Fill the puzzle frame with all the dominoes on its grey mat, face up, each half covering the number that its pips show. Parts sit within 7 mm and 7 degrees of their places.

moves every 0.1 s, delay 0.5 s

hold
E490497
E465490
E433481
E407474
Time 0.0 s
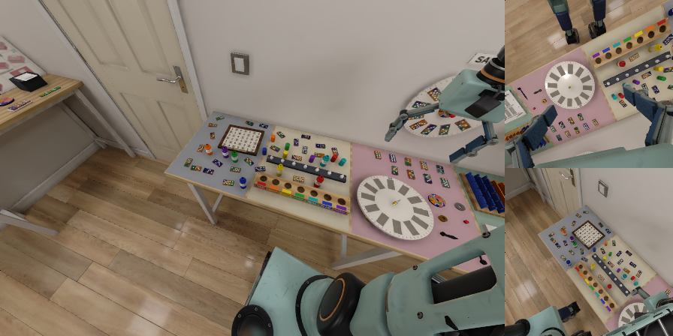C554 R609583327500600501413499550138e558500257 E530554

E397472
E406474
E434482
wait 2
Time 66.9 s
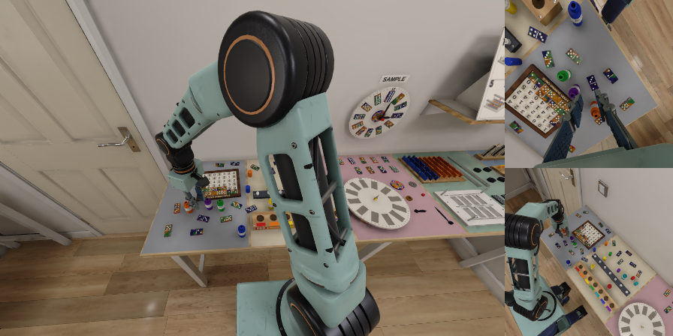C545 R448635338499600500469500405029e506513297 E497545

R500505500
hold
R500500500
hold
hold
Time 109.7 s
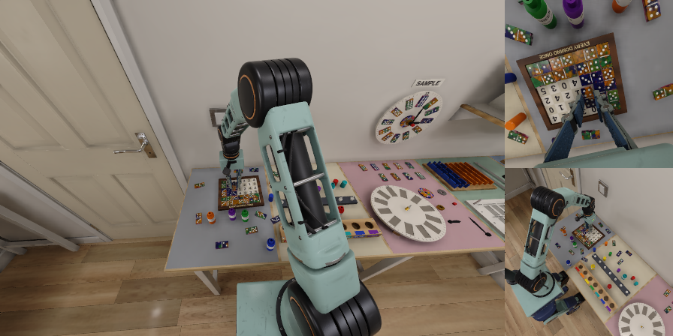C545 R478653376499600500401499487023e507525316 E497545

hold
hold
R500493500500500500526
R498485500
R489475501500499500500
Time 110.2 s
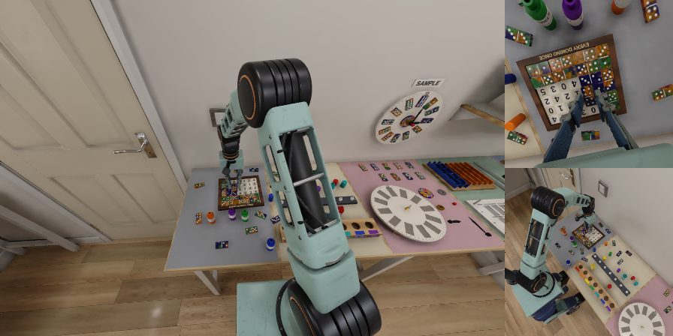C545 R477653375499600500401499487028e507525316 E497545

R478470502500497500500
R462468504500496500500
R448471506500495500500
R440483506500494500500
R437496506500493500500
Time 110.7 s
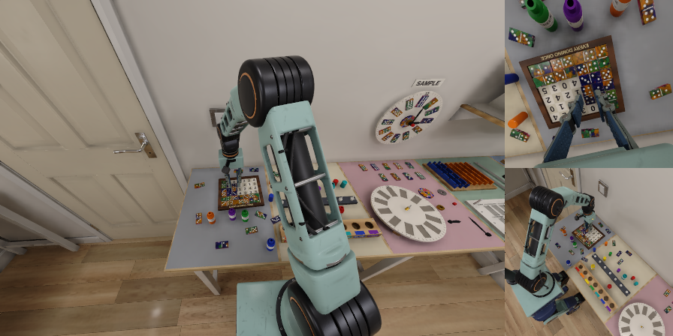C545 R477648375499600500401499487028e508523314 E497545

R444509506500494500500
R455518505500495500500
R473519503
R486515501501499501500
R495509501
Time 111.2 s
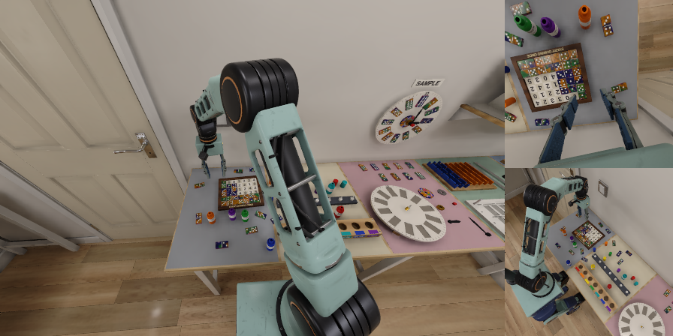C545 R455635378499600500402499479054e500526313 E497545

R499505501
hold
R501500500
hold
hold
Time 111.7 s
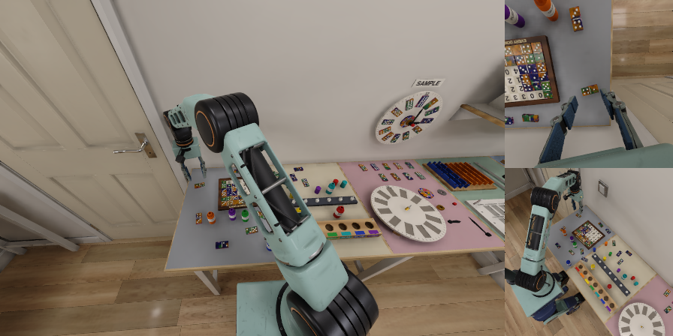C545 R434642379500600500404500471054e488540318 E497545

hold
R500506500
R500513500
R500520500
R500524500
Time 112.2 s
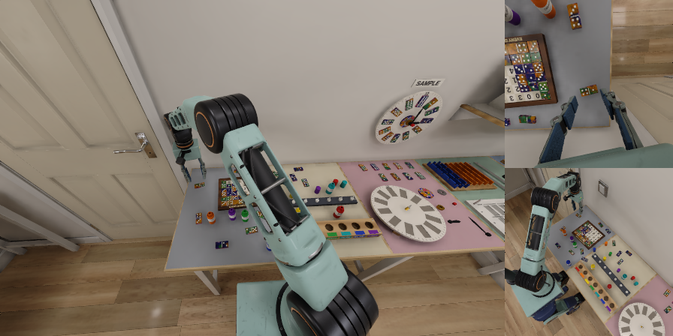C545 R434643379499600500404499471054e488539318 E497545

R500521500
R500515499
R500510499
R500505500
hold
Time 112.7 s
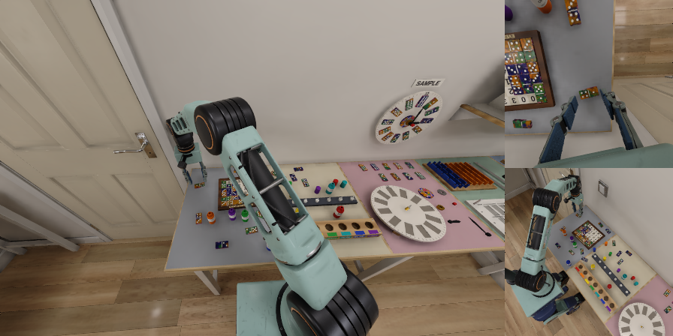C545 R434651379499600500404499471054e486543320 E497545

hold
R500500500500500500491
hold
hold
hold
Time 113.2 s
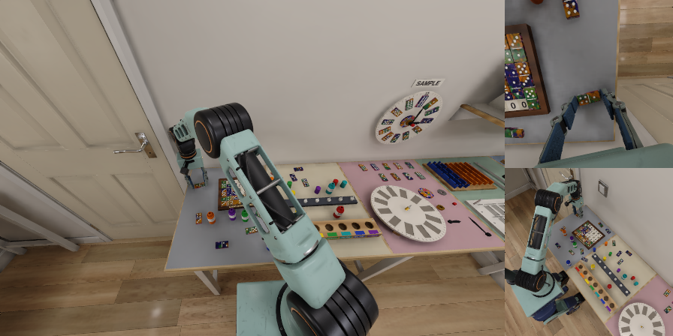C545 R434656379499600500404500471054e486545321 E497545

R500500500500500500497
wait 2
R500493500
R502485500500502500500
R508475499500508500500
R516469497500515500500
R526465495500525500500
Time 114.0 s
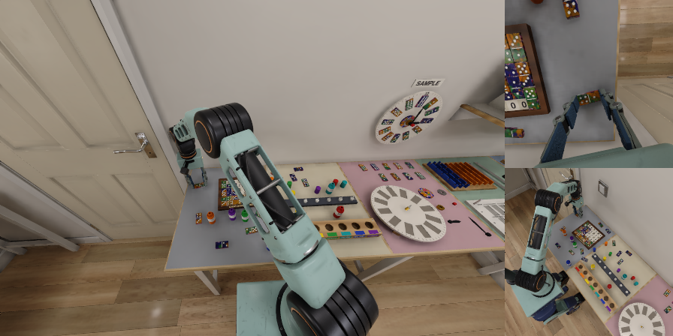C545 R434656379499600500404500471047e486545321 E497545

R536466494500535500500
R542473492499542500500
R546481492499544500500
R547492492499545499500
R546501492499546499500
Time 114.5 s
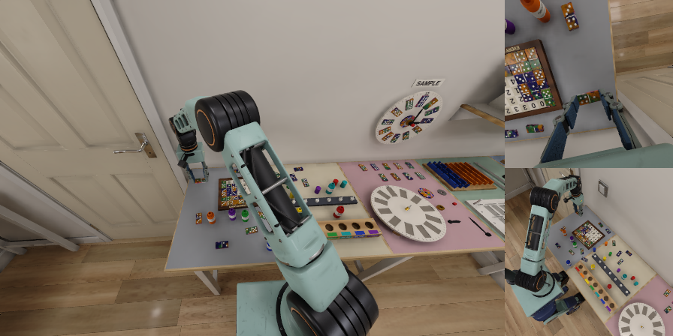C545 R439644378499600501401499488047e489538318 E497545

R545511492500545499500e504490488
R544520492500543499500
R538527493500538499500
R531529495500531499500
R520524496500520499500
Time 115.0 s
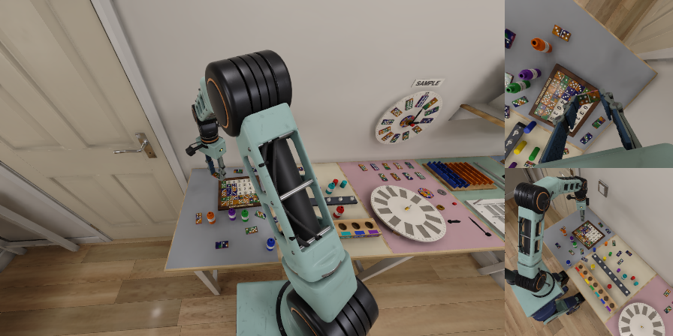C545 R463634375499600501423499564047e498522307 E497545

R510517498500509500500
R503510499500503500500
R500505500
R499502500
hold
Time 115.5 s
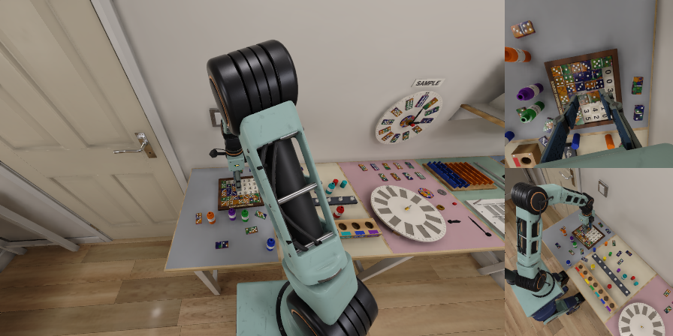C545 R484647371500600501485499599047e499521305 E497545

hold
hold
hold
R500502499500499500500
R500504499
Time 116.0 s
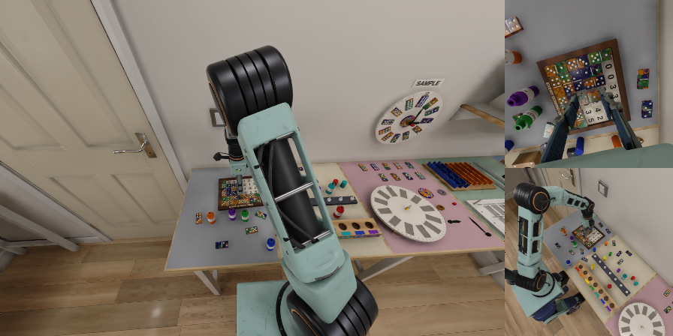C545 R485650371500600501488499599047e499522307 E497545

R500504499
R500504500
R500504500
R499503500
R499501499
R499500498
R499500499
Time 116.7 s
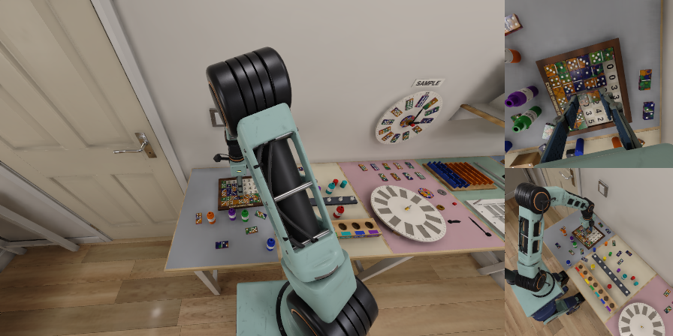C545 R485652371500600501487499599047e498522307 E497545

R499500500500500500505
R500500500
hold
hold
hold
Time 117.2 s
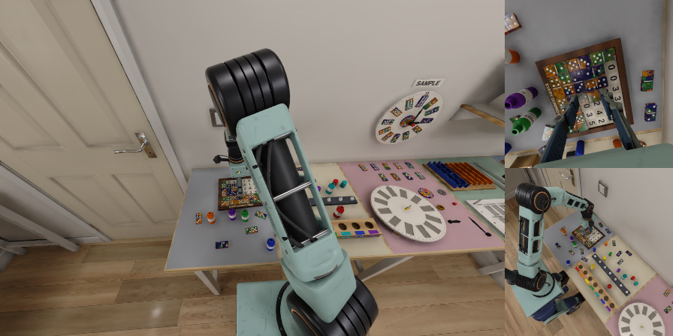C545 R484652370500600501487499599047e498523307 E497545

hold
R500493500500500500479
R499485498
R498476491
R497472481
R493469468
R490472456
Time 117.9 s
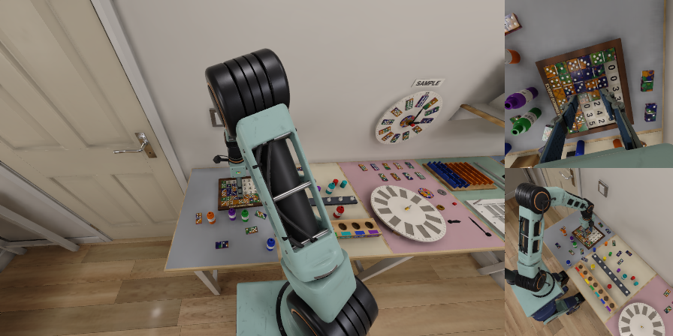C545 R484652370500600501487499599052e498522307 E497545

R488481449
R489492447
R488498445499501499500
R488499445
R488500446
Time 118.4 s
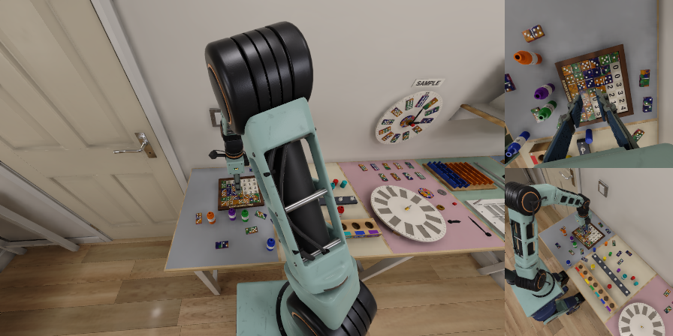C545 R482638359500600501487499599031e503511291 E497545

R488502447
R489509453
R492517464499501500500
R494524477
R497527488
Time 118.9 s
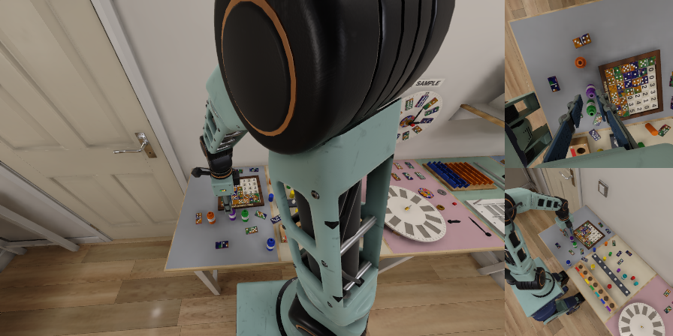C545 R476635330500600501488499599031e511504274 E497545

R499524496
R500517499
R500510500
R500505500
hold
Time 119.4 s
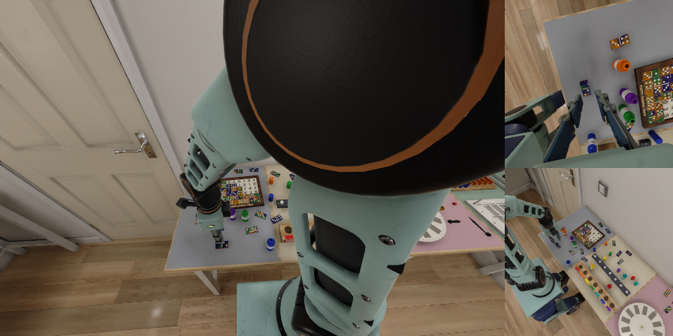C545 R472643310501600501489499599031e508504272 E497545

hold
hold
hold
hold
R499505500
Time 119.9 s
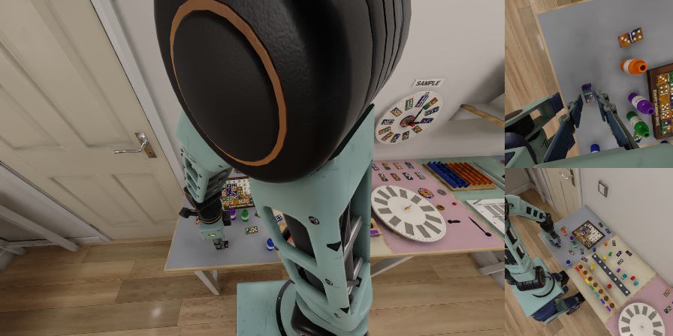C545 R472650309501600500489500599031e504506274 E497545

R498510500
R498512500
R500512499
R500508499
R500504500
R500502500500500501500
R500501500
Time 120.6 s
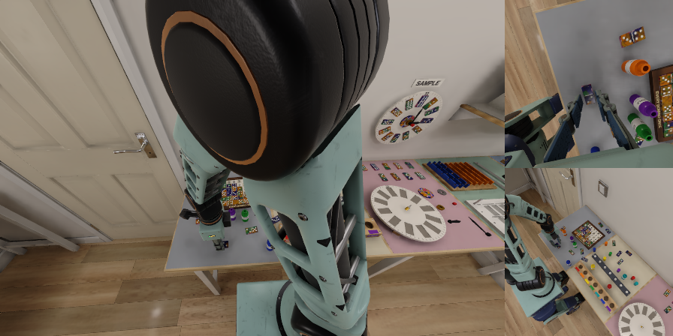C545 R471652309501600501489499599031e502507276 E497545

hold
R500500500500500500490
hold
hold
hold
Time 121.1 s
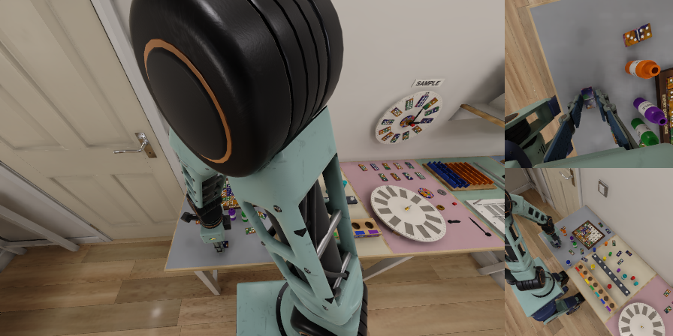C545 R471656309500600501489499599031e499509278 E497545

hold
R500500500500500500497
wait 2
R500493500
R500484501
R501475504500498500500
R503469509500494499500
R508466522500484499500
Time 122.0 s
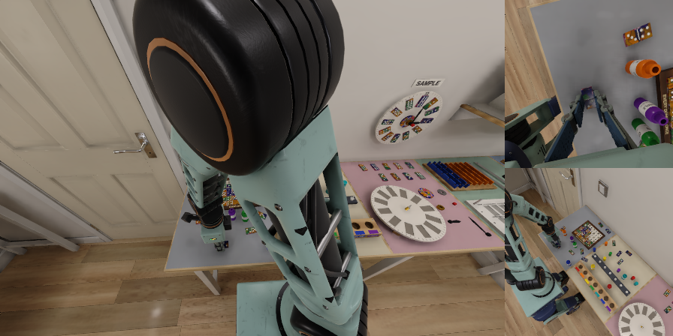C545 R471656309500600501489499599023e499509278 E497545

R512468536500474500500
R517475550500464500500
R520484558500457500500
R521493562500455500500
R521501562500454500500
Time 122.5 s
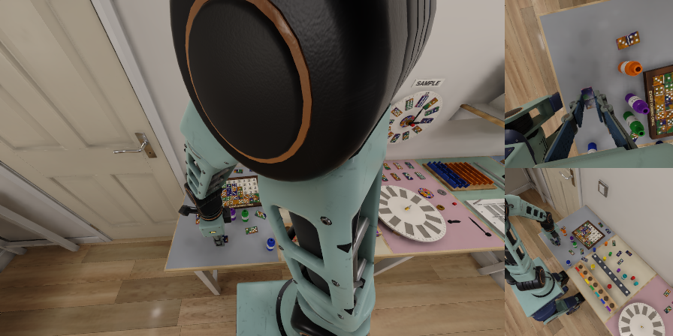C545 R472644312500600500482500598023e510504273 E497545

R521511562500454500500
R520520560501455500500
R517527553501460500500
R514529542501468500500
R508524526501480500500
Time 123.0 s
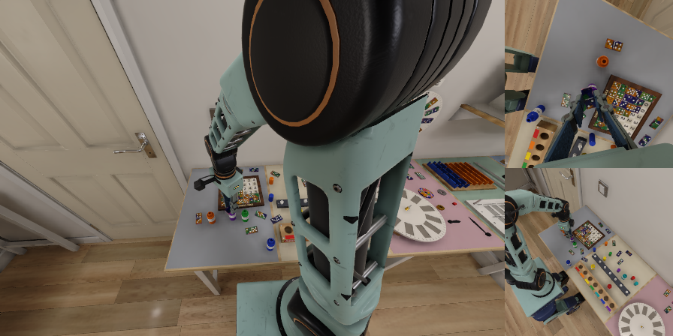C545 R480634338499600500426499567023e512505281 E497545

R503517512501490500500
R501510504502495500500
R500505501
hold
hold
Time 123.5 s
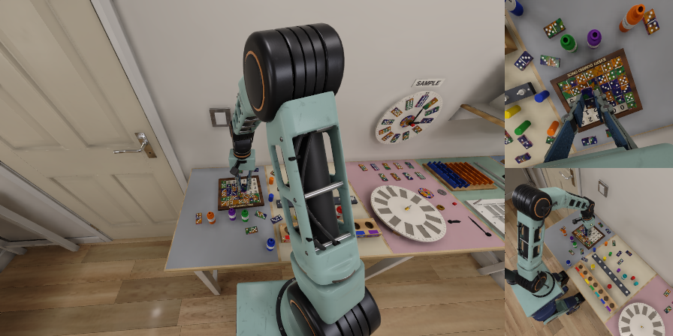C545 R491646369499600499400499494023e511519308 E497545

R500500500
hold
hold
R500502500
R500503500
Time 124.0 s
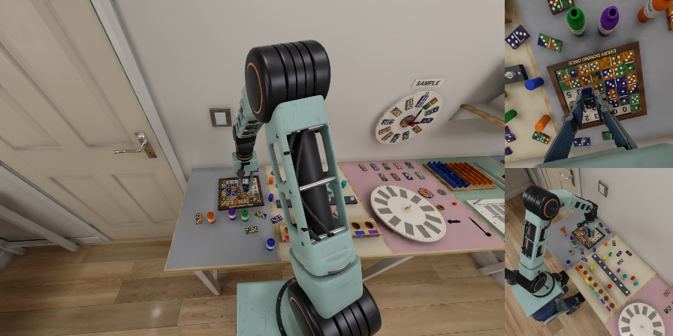C545 R491650371499600500401499487023e510520310 E497545

R500504500500499500500
R500504500
R500504500
R499503500
R499501499
R498500498
hold
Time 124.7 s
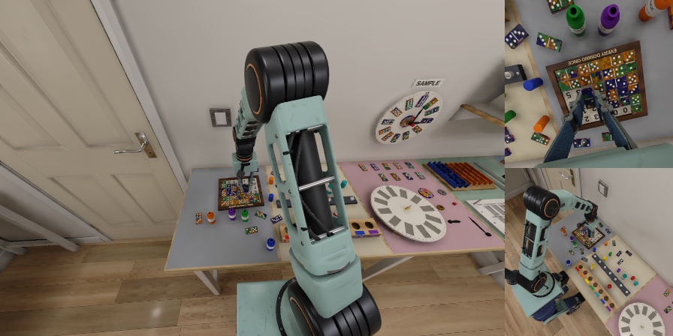C545 R491652371500600500401500487023e510521311 E497545

R500500499500500500505
hold
R500500500
hold
hold
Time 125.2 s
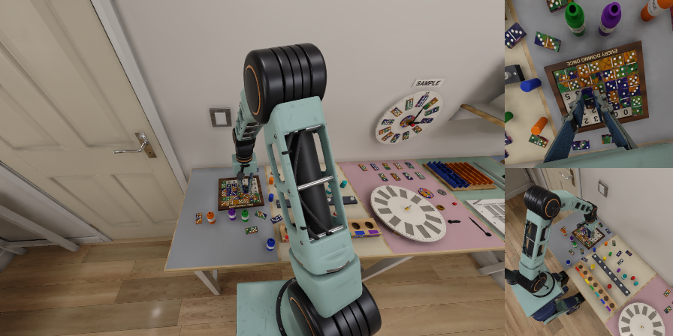C545 R491653371500600501401500487023e510521311 E497545

hold
R500493500499500500526
R502485499
R507477494500498500500
R513472486500496500500
R521472476500494500500
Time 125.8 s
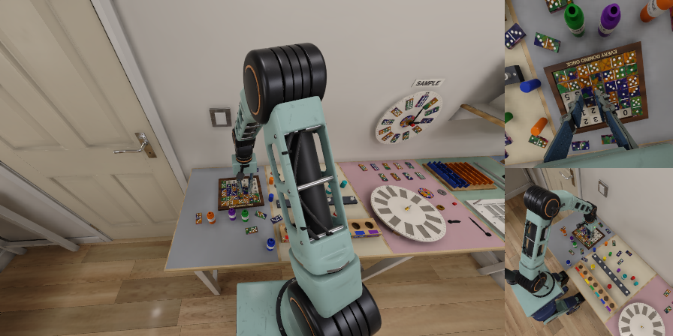C545 R491653371499600501401500487028e510521311 E497545

R529475467500491500500
R535485462500489500500
R538495460499488500500
R538506460499489499500
R537514461499489499500
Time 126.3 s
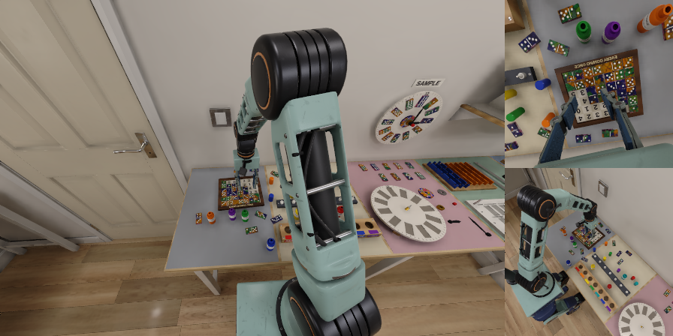C545 R495642366499600500402499483054e516513301 E497545

R532521465499490500500
R525525472499492500500
R515522483500495499500
R507517492500498499500
R503510498
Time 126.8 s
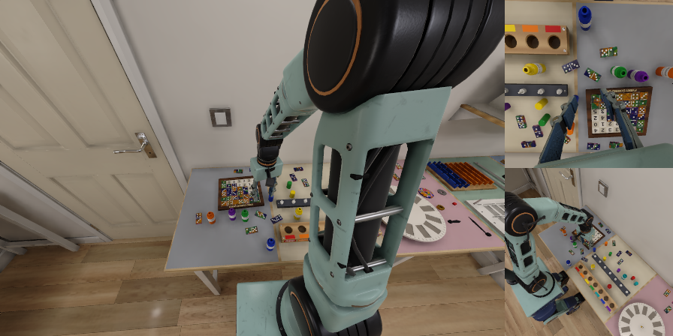C545 R514639346499600500407499463054e526504286 E497545

R501505500
hold
hold
R500500500
hold
